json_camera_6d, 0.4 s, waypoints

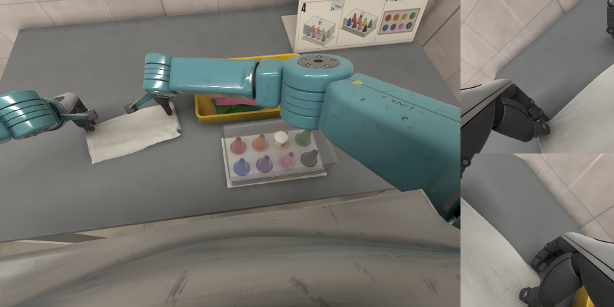R -189 -142 645, 2 44 90, -44 -80 40, 41, tips 15 19 125, 21 75 126, 4 75 126. L -381 -79 598, 0 41 91, 41 83 -37, 0, tips 16 -37 125, 22 -50 126, 4 -45 124. Base. Head -9 66. Camera 546, 0 -41 -91
{"right": {"position": [-0.189, -0.142, 0.645], "rotation": [-0.896, 0.403, -0.184, -0.443, -0.801, 0.403], "gripper": 0.041, "thumb": [0.015, 0.019, 0.125], "index": [0.021, 0.075, 0.126], "middle": [0.004, 0.075, 0.126]}, "left": {"position": [-0.381, -0.079, 0.598], "rotation": [0.910, -0.377, 0.172, 0.414, 0.832, -0.368], "gripper": 0.000, "thumb": [0.016, -0.037, 0.125], "index": [0.022, -0.050, 0.126], "middle": [0.004, -0.045, 0.124]}, "base": [0.000, 0.000, 0.000], "head": [-0.150, 1.149]}

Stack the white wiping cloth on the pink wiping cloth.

{"right": {"position": [-0.189, -0.140, 0.648], "rotation": [-0.896, 0.404, -0.184, -0.443, -0.801, 0.403], "gripper": 0.039, "thumb": [0.015, 0.022, 0.125], "index": [0.021, 0.072, 0.125], "middle": [0.004, 0.072, 0.125]}, "left": {"position": [-0.381, -0.079, 0.598], "rotation": [0.910, -0.376, 0.172, 0.414, 0.832, -0.369], "gripper": 0.000, "thumb": [0.019, -0.071, 0.109], "index": [0.018, -0.028, 0.114], "middle": [0.005, -0.038, 0.120]}, "base": [0.000, 0.000, 0.000], "head": [-0.151, 1.149]}
